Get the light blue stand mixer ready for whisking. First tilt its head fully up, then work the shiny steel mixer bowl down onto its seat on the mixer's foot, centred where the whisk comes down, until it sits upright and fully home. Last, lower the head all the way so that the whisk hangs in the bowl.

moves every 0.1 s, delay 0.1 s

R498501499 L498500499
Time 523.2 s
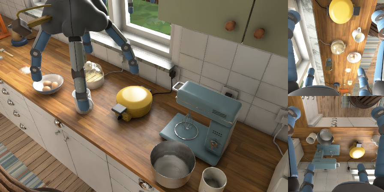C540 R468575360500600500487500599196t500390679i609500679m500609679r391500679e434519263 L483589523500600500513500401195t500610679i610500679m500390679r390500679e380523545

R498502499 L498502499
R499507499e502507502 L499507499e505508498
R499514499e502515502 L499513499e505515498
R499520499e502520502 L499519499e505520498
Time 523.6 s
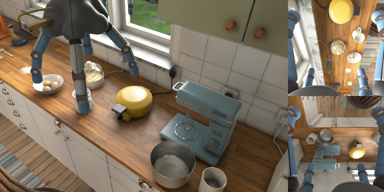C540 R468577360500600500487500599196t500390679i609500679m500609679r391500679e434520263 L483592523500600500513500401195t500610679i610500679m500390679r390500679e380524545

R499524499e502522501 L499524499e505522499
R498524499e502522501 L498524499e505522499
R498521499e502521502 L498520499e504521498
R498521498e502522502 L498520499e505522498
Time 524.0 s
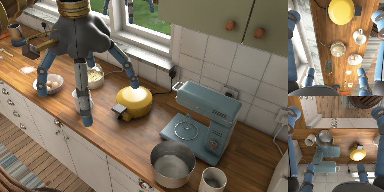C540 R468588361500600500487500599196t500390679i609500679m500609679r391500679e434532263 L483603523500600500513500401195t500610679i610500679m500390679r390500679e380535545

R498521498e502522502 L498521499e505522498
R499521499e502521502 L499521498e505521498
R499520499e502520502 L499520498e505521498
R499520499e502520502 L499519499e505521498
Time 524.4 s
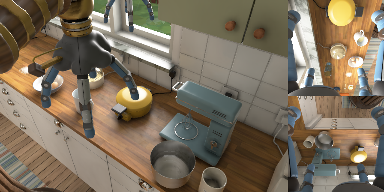C540 R468596360500600500487500599196t500390679i609500679m500609679r391500679e434539262 L483611522500600500513500401195t500610679i610500679m500390679r390500679e380542546

R499519499e502520502 L498519499e504520498
R499520499e502520502 L498519499e504520498
R498519499e501519502 L498519499e505520498
R498520499e501520502 L499519499e505521498
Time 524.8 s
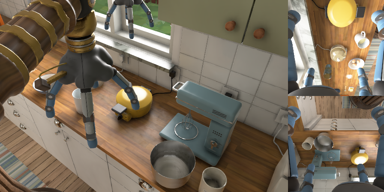C540 R468606360500600500487500599196t500390679i609500679m500609679r391500679e434549262 L483621523500600500513500401195t500610679i610500679m500390679r390500679e380553546

R499519499e502520502 L499518499e505520498
R499515499e501517502 L499515499e505517497
R499508499e501511503 L499509499e504511497
R498503499 Le504506498
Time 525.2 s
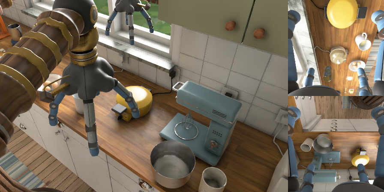C540 R468612360500600500487500599196t500390679i609500679m500609679r391500679e434556263 L483627523500600500513500401195t500610679i610500679m500390679r390500679e380560545

L498499499
hold
hold
hold
Li502500500r498500499
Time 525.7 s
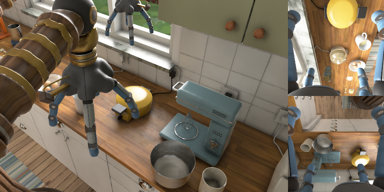C540 R468612361500600500487500599196t500390679i609500679m500609679r391500679e434556263 L483627523500600500513500401195t500610679i610500679m500390679r390500679e380561545

Li510500496r490500496
Li521500490r483500492
Li524500487r477500487
Li523500485r477500486
Li515500488r481500487
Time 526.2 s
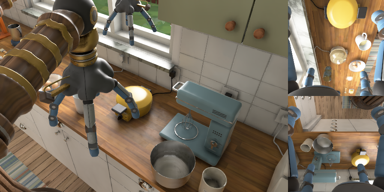C540 R468612360500600500487500599196t500390679i609500679m500609679r391500679e434556263 L483627522500600500513500401195t500610679i633500668m500390679r370500669e380561545

Li510500492r488500491
hold
hold
Ri502500499r498500499
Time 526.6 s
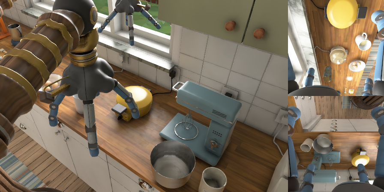C540 R468612360500600500487500599196t500390679i609500679m500609679r391500679e434556263 L483627523500600500513500401195t500610679i646500657m500390679r354500658e380561545

Ri511500496r489500496
Ri517500492r483500492
Ri523500487r477500487
Ri525500484r475500484
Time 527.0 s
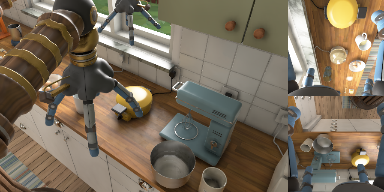C540 R468612360500600500487500599196t500390679i626500671m500609679r374500671e434556263 L483627523500600500513500401195t500610679i646500658m500390679r354500658e380561545

Ri519500487r481500487
Ri511500491r489500491
hold
hold
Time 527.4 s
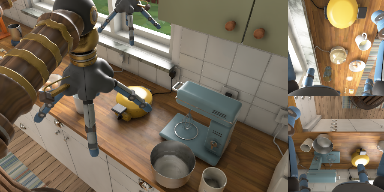C540 R468612360500600500487500599196t500390679i645500658m500609679r355500658e434556263 L483627523500600500513500401195t500610679i646500658m500390679r354500658e380561545

R505511502501499497500 L500503493503503498500t500495500m500505500
R511522506502498494500 L502506486506505495500t500489500m500511500
R516532508502497492500e508516502 L504509481508507493500t500488500m500512500
R519537510503497490500e508518502 L505510478509509492500t500491500m500511500
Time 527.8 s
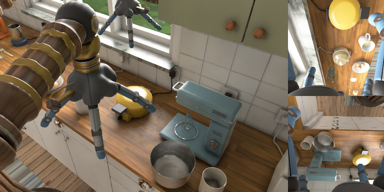C540 R473621363507600502484499599196t500390679i646500657m500609679r354500657e436561263 L485629518506600507507507400179t500599679i646500658m500401679r354500658e380560545

R521542512504497489500e508523500 L505512476511510492500t500494500m500511500
R523544513504496488500e509526502 L505513475511510491500t500495500m500511500
R524545513503496487500e509527501 L506513474511510491500t500495500m500511500
R523545513504496487500e508528502 L506514475511510491500t500493500m500511500
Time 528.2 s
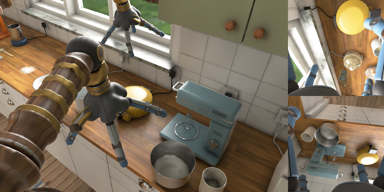C540 R483637368521598507479498598196t500390679i646500657m500609679r354500657e438569263 L488634509519596520495522402160t500592679i646500658m500412679r354500658e381558544

R523545513504496487500 L505514475511511491500t500492500m500511500e512511498
R523546513504496487500 L505514475511511491500t500492500m500512500e515517498
R524546514504497487500 L506514475511510491500t500492500m500510500e517511495
R524545514504497487500 L506514475511510491500t500492500m500505500
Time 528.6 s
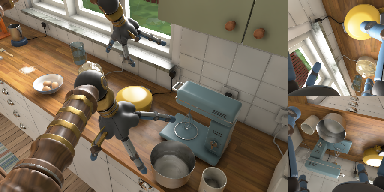C540 R494657375538592513473497596196t500390679i646500657m500609679r354500657e442582264 L491640499536588532484540410136t500582679i646500658m500426679r354500658e385560543

R524545513504496487500 L505514475512511491500t500492500m500503500
R523546513504496487500 L505514475512511491500t500492500m500502500
R522544512504496488500 L505514475511510491500t500503500e522507488
R521540512503497488500 L505515476511510491500t500497500i498500501m500511499r503500502e522505487
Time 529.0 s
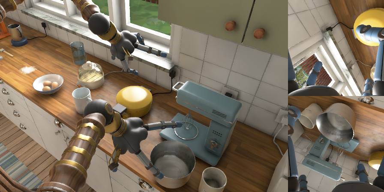C540 R507679382554582521466498594196t500390679i646500657m500609679r354500657e444603267 L496646487556573540477560423123t500573679i646500658m500431679r354500658e395564538

R518536510503498489500 L505515476511511491500t500498500i500500499m500501500r500500499
R515532509503498491500e499529507 L506514477511511491500t500496500i501500499r499500499
R513526507502498493500e499524507 L506514477511510491500m500498500
R511521506502498494500e498522506 L506515476512510491500t500497500m500498500
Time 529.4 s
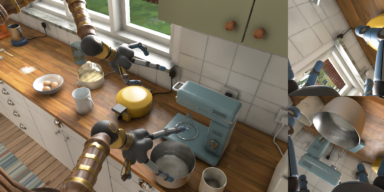C540 R515693386563573526462500593196t500390679i646500657m500609679r354500657e444617270 L499652477571557541475575439119t500571679i646500657m500433679r354500657e405568532

R506513503501499496500 L506515476512511491500
L506514477511511491500m500498500e522515483
L507515479511510491500e523515481
L509515479511510491500e522518481
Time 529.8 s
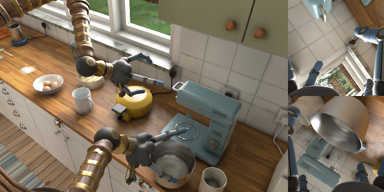C540 R517696387565571527462500592196t500390679i646500657m500609679r354500657e443620271 L503658466584539537477588457117t500569679i646500657m500432679r354500657e416575524

L512515480511511491500e515530489
L514516482511511491500e512532491
L517517485511510491500e511529491
L521516486511510491500e506536496
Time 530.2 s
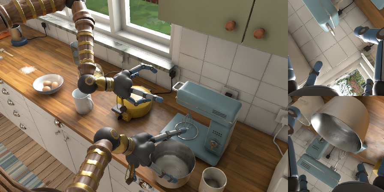C540 R517696387565571527462500592196t500390679i646500657m500609679r354500657e443620271 L509663458593524529484595474118t500569679i646500657m500431679r354500657e421584520

Re501499501 L524516490511510491500e499540502
L525515494510510492500e498533501
L526513497508509493500e496529502
L527512500507507494500e496525502
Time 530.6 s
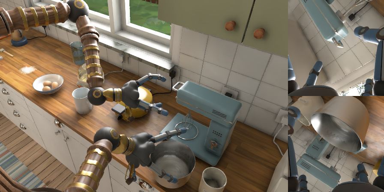C540 R517696387565571527462500592196t500390679i646500657m500609679r354500657e443620271 L522670453598506516495600493118t500569679i646500657m500431679r354500657e422603519

L525510503506506495500e496522501
L520508503505505497500e495519502
L511504503e496512502
Le498505501
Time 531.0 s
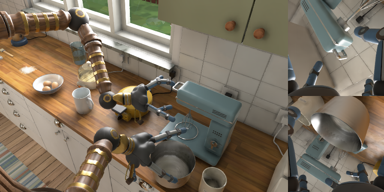C540 R517696387565571527462500592196t500390679i646500657m500609679r354500657e443620271 L531673453600500510500600501118t500569679i646500657m500431679r354500657e420611519

hold
hold
hold
hold
L508500502500500499500t500494500m500506500
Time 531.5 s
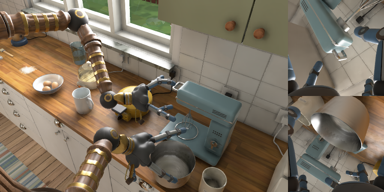C540 R517696387565571527462500592196t500390679i646500657m500609679r354500657e443620271 L531673454600500510500600500118t500569679i646500657m500431679r354500657e419611519

L518500502t500489500m500511500e507499492
L522501502t500488500m500512500e509500489
L522500502t500487500m500512500e508500490
L518500502t500487500m500512500e507500491
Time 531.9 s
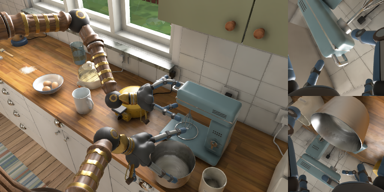C540 R517696387565571527462500592196t500390679i646500657m500609679r354500657e443620271 L540673455599499510501600500095t500557679i646500657m500442679r354500657e422612516

R498500500 L513499501t500487500m500512500e506501492
L506500501t500494499m500508500e503501496
Lt500495498i499500501m500507498r501500501e502499498
Lt500487495i495500504m500520493r506500505
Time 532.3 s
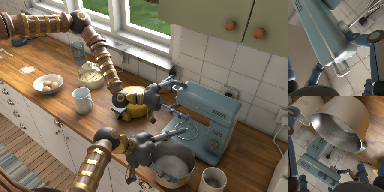C540 R517696387565571527462500592196t500390679i646500657m500609679r354500657e443620271 L545673455600499510501600500079t500547680i646500657m500449680r354500657e423612514

Lt500478491i493500506m500531487r508500506
Lt500476490i492500506m500534486r508500506
Lt500476490i492500506r508500506
Li492500506r508500506
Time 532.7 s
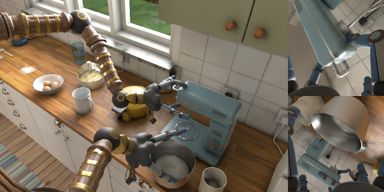C540 R517696387565571527462500592196t500390679i646500657m500609679r354500657e443620271 L545673455600500510500600500076t500546679i638500664m500450679r362500664e423611514

Li492500505r508500505
L498500500i492500505r508500505
Li492500505r508500505
Li492500505r508500505
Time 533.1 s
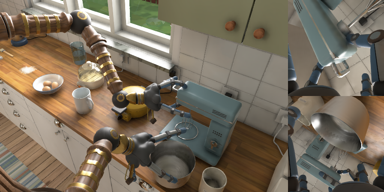C540 R517696387565571527462500592196t500390679i646500657m500609679r354500657e443620271 L545673455600499510501600500076t500546679i629500670m500450679r372500670e423612514

Li491500505r508500504
Li493500504r509500504
hold
L498499500i496500501
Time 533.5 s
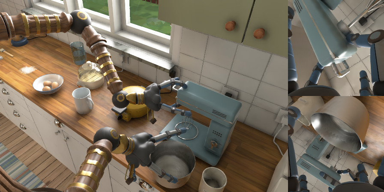C540 R517696387565571527462500592196t500390679i646500657m500609679r354500657e443620271 L545673455600499510501600500076t500546679i619500676m500450679r382500676e423612514

L498496500501500502500
L499489499503500504500
L500481499505500506500
L502471498507500508500m502528489e506460498
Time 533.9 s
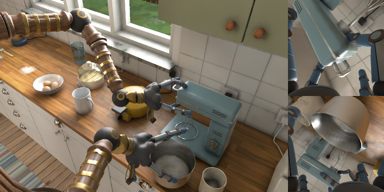C540 R517696387565571527462500592196t500390679i646500657m500609679r354500657e443620271 L545672455599504510496600503076t500552680i616500677m498456677r384500676e424606515

L504463496508499510500t500469489i500500501m502526489e508448495
L506456494510499512500e509441488
L509454492512500514500e508437483
L512455490513500515500e507436477
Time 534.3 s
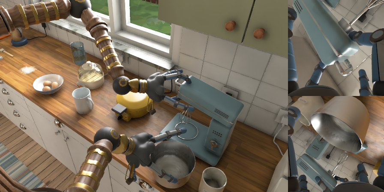C540 R517696387565571527462500592196t500390679i646500657m500609679r354500657e443620271 L548658453597520512478596515076t500554680i616500677m499458677r384500677e426581512

L513456489512500514500e507449474
L515458487512500514500e506465477
L517460486513500514500e508477476
L518462485512500513500e512487473
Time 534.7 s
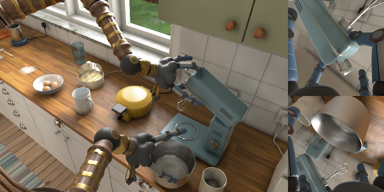C540 R517696387565571527462500592196t500390679i646500657m500609679r354500657e443620271 L555642447590540517456584531076t500554680i616500677m500458677r384500677e429564502

L519465484512501513500e513490470
L518469484511501512500e515497468
L516472485510500510500
L513476487509501509500
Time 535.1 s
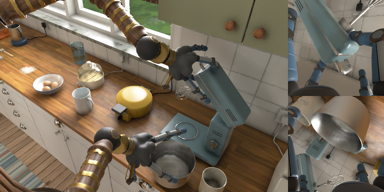C540 R517696387565571527462500592196t500390679i646500657m500609679r354500657e443620271 L564632441581553523442570542076t500554680i616500677m500458677r384500677e433562493

L511479489508501507500
L508483491507500505500
L506486493506500504500
L502488495504501503500
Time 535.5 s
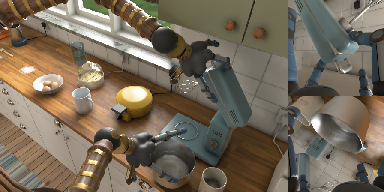C540 R517696387565571527462500592196t500390679i646500657m500609679r354500657e443620271 L570626435574561529434557549076t500554681i616500677m501458677r384500677e438561478

R498500501 L499490498503501501500
L496493500
L495496501501501498500
L494497501
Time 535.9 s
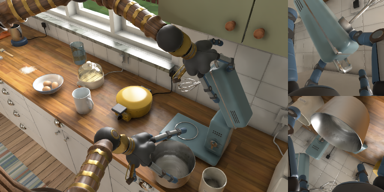C540 R517696387565571527462500592196t500390679i646500657m500609679r354500657e443620271 L571625435573562530433555550076t500555681i616500677m501459677r384500677e438561478

L494497501501500499500
R498500500
L495496500501501500500
hold
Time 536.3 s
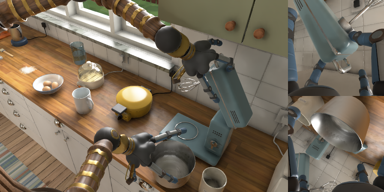C540 R517696387565571527462500592196t500390679i646500657m500609679r354500657e443620271 L571625435574561530434556549076t500553681i616500677m502457677r384500677e438561478

hold
R503506503
R510514506
R514520508 L496496500
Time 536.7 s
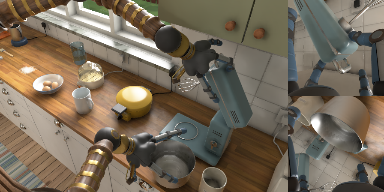C540 R519698388565571527462500592196t500390679i646500657m500609679r354500657e444622273 L571625435574561529434556549076t500553681i616500677m502457678r384500677e438561478

R516521508
R515518508
R512516506
R509512505
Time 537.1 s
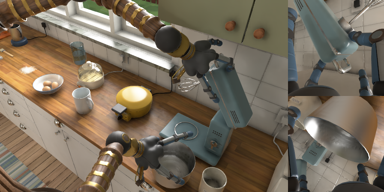C540 R527707391565571527462500592196t500390679i646500657m500609679r354500657e446627279 L571625435574561529434556549076t500553681i616500677m502457677r384500677e438561478

R506508503
R502504502
hold
hold
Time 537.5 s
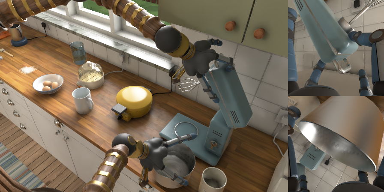C540 R530710392565571527462500592196t500390679i646500657m500609679r354500657e446628281 L571625435574561529434556550076t500553681i616500677m502457677r384500677e438561478

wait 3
R497499501
R496499501
hold
hold
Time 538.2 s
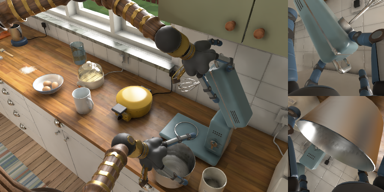C540 R529710393565571527462500592196t500390679i646500657m500609679r354500657e446629281 L571625435574561529434556550076t500553681i616500677m502457678r384500677e438561478

hold
Rt500506500m500495500
Rt500511500m500489500
Rt500512500m500489500
Rt500504500
Rt500502502i499500501m500493503r501500501
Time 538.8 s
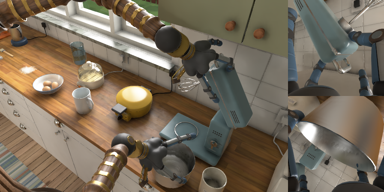C540 R529710393565571527462500592182t500399678i646500657m500601679r354500657e446629281 L571625435574561529434556550076t500553681i616500677m502457677r384500677e438561478

Rt500512504i497500503m500478505r503500503
Rt500524505i494500505m500464505r506500505
Ri492500506r508500506
Rt500527502i492500506m500463501r508500506
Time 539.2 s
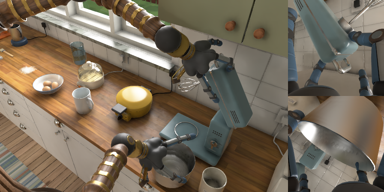C540 R529710393565571527462500592180t500399680i640500662m500598680r360500662e446629281 L571625435574561529434556550076t500553681i616500677m502457678r384500677e438562478

Ri492500506m500462502r508500506
Ri492500505r508500505
Ri492500505r508500505
Rt500525503i492500505m500461502r508500505
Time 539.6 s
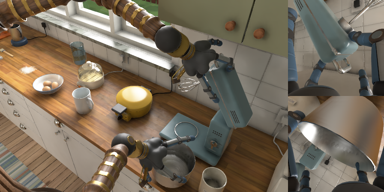C540 R529710393565571527462500592179t500401679i631500668m500599680r369500668e446629281 L571625435574561529434556550076t500553681i616500677m502457678r384500677e438562478

R498494500i493500504r507500504
R498485500i493500504r507500504e504487500
R499474505500497499500i494500504m498461502r506500504e507479501
R500467513500493500500i495500503m497461502r505500503e510472503
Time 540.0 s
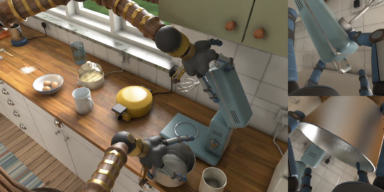C540 R529704393565571528460500592179t500400680i623500673m502599680r378500674e447624280 L571625435574561529434556550076t500553681i616500677m502457677r384500677e438561478

R501473523500489500500i493500503r506500503e512473509
R503485531500484500500e514475517
R505496536500482500500e515478524
R507499538500481499500e517475531
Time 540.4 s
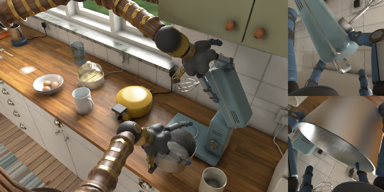C540 R531697407557571542441500581179t500401680i621500674m500599680r383500676e453613286 L571625435574561529434556550076t500553681i616500677m502457677r384500677e438561478

R509500542501482500500
R513500546501484500500
R518499547500487499500
R522498544500491499500
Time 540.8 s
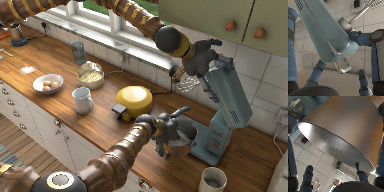C540 R538698427545571555423500564179t500401680i621500674m500599680r384500676e460603306 L571625435574561529434556550076t500553681i616500677m502457677r384500677e438561478

R524497541500495499500e508495557
R523497536e504513549
R520499530e501518543
R517500525e498518537 L496496499
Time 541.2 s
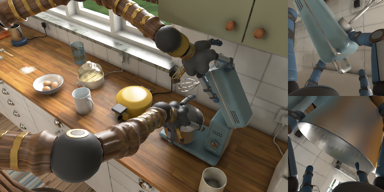C540 R549698444542571557420500560179t500401680i621500674m500598680r384500676e462604327 L571625435574561529434556550076t500553681i616500677m502457678r384500677e438561479

R514499521e498519534
R510499516e497520527
R506500509e497516519
R501500503e498509512
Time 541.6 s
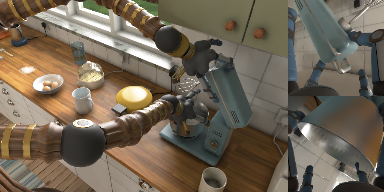C540 R554698451542571557420500560179t500401680i621500674m499598680r384500676e462609335 L571625435574561529434556550076t500553680i616500677m502457678r384500677e438561478

Re499506506
hold
hold
hold
hold
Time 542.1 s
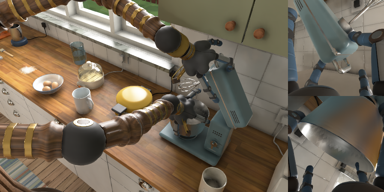C540 R555699452543571557420500560179t500401680i621500674m499598680r384500676e462609337 L571625435574561529434556550076t500553680i616500677m502457678r384500677e438561478

R496497498
Rm501461502r501500501
R497497498
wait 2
R496500499501500500500
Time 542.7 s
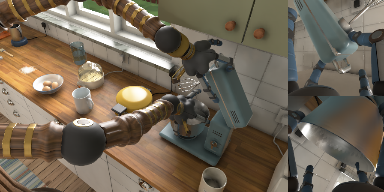C540 R555699451543571556420500560179t500401680i621500674m500599680r384500677e462609337 L571625435574561529434556550076t500553680i616500677m502457678r384500677e438561478

R496503499502500499500
R496504499
R497504499
R497504499
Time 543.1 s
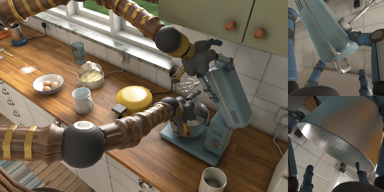C540 R555701451543569558420500560179t500401680i621500674m500599680r384500677e461611336 L571625435574561529434556550076t500553680i616500677m502457678r384500677e438561478

R496503499
R496502499
R496501499
hold
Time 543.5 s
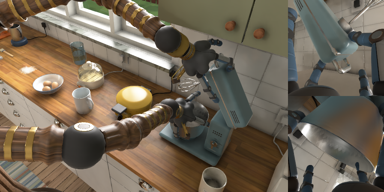C540 R555702452543569558420500560179t500401680i621500674m500599680r385500677e461613337 L571625435574561529434556550076t500553680i616500677m502457678r384500677e438561478

hold
R497501498
Lm499527488
R497502499t500518503i498500502m502471503 L496496500
R497501499t500506501i499500500m501490502
Rt500499500i500500499m501500500
